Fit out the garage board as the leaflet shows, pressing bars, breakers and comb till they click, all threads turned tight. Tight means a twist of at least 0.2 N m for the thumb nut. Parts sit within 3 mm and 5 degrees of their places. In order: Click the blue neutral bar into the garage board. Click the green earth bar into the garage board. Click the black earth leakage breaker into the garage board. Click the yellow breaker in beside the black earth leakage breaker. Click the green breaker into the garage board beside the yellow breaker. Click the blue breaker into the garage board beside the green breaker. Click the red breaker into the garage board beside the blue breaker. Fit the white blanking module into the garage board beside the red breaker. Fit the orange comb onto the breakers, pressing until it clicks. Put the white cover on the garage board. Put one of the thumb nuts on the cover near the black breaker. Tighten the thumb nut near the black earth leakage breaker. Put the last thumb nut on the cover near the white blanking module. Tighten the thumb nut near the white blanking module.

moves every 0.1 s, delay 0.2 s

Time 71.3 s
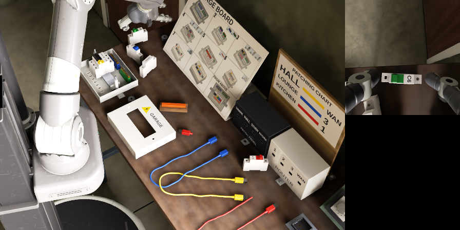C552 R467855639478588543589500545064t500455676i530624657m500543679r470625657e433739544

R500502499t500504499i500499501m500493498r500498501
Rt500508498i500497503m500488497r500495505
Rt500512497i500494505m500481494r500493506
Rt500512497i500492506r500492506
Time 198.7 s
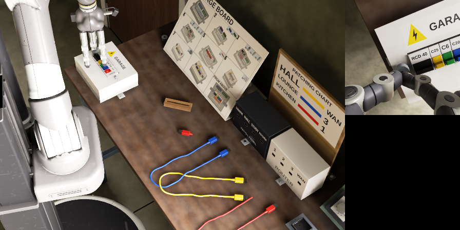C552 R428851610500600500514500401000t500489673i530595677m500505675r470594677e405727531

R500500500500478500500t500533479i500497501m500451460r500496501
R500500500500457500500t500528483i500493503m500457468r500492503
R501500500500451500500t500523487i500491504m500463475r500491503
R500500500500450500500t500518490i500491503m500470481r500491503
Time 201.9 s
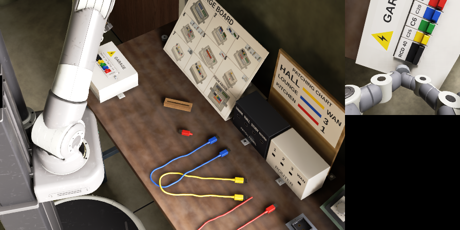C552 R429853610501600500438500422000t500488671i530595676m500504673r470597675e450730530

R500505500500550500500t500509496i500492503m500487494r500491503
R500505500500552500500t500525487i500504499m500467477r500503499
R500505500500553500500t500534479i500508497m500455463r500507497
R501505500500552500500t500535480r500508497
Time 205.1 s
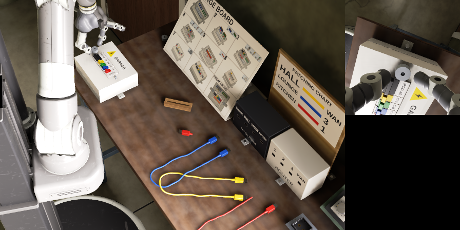C552 R428854609500600500563500577033t500471675i530625657m500527678r470625657e424726531

Rt500501500
hold
Rt500504500m500496500
Rt500505500m500495500
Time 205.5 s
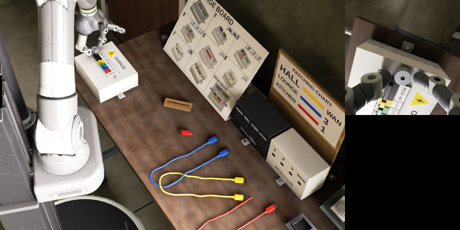C552 R428856610500600500564500577032t500471676i530625656m500526678r470625657e425726532

Rt500505500m500495500
Rt500505500m500495500
Rt500505500m500499500
Rt500506498i500499502m500491497r500499501
Rt500517493i500495505m500474488r500494505
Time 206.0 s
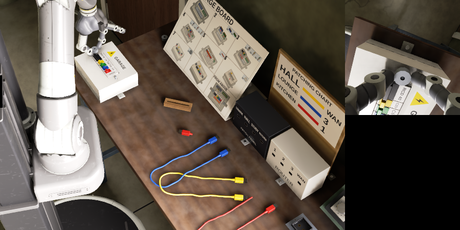C552 R428856610500600500564500577023t500476676i530625656m500522678r470625657e425726532

Rt500527487i500493506m500458477r500493506
R500500500500502500500t500529486i500491507m500456475r500493506
R500499500500510500500t500529486i500491507m500456475r500492506
R500499500500518500500i500492506r500492506
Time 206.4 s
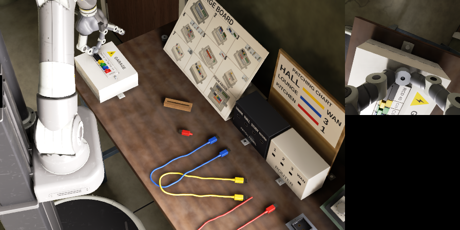C552 R428856610500600500564500577019t500478675i530620661m500520677r470619661e425726532

R500499500500522500500t500526488i500492505m500460479r500492506
R499499501501523500500t500529486i500492505m500458476r500492505
R499499501501523500500i500492505r500492505
R499499501500524500500i500492505r500492505
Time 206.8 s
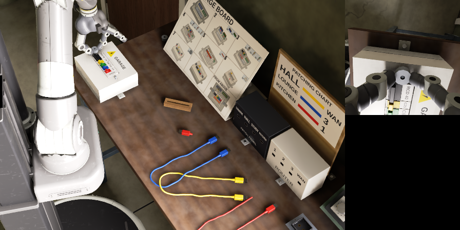C552 R429856609500600500583500556017t500478675i530610669m500519677r470611668e423726532

R500499501500524500500i500492505r500492504
R500499501500521500500
R500499500500513500500
Ri500499500r500496502
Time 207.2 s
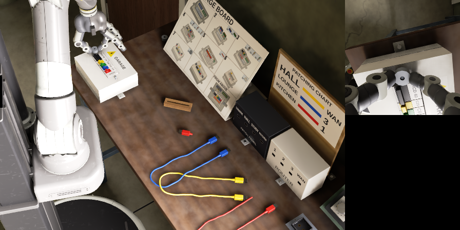C552 R428856610500600500596500528017t500479675i530602673m500519677r470603673e420726532

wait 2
Ri500498501r500497501
Rt500522490m500467484r500499500
Rt500508497i500499500m500488496
Rt500499500i500501499m500501500r500502499
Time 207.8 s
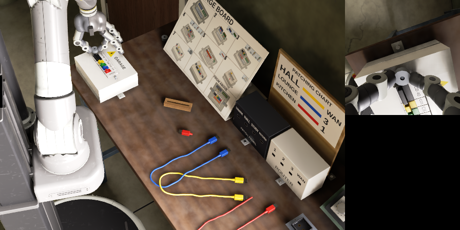C552 R428856610500600500598500517017t500479675i530597675m500519677r470594676e419727532

Rt500498500m500502500
Rt500497500m500503500
Rt500497500i500501500
Rm500502500
Ri500502499r500502499
Rt500499500i500513492m500502500r500514493
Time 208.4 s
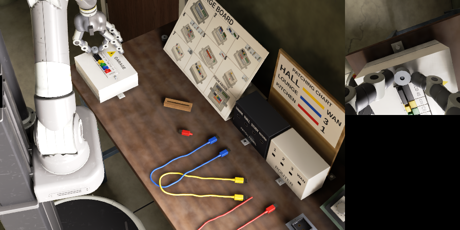C552 R428856610500600500599500517025t500474676i530599674m500523678r470596676e419726532

Rt500499500i500516490r500520488
Rt500499500i500518488m500502500r500519488
Rt500499500i500514490r500515489
Rt500499500i500510492r500511492
R500498500i500507495r500507494
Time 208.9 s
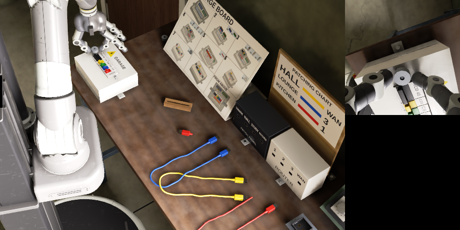C552 R428856610500600500599500517028t500473676i530613666m500524678r470613666e419727532

R500492500
R500486500i500502498r500502498
R500490500r500505496
R500496500r500505496
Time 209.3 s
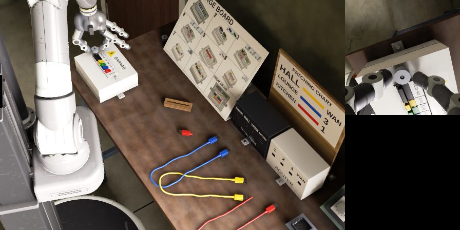C552 R428856610500600500599500517029t500473676i530623658m500525678r470622659e419726531

R500500500
hold
R500500499500497500500t500499500
R500500500500480500500
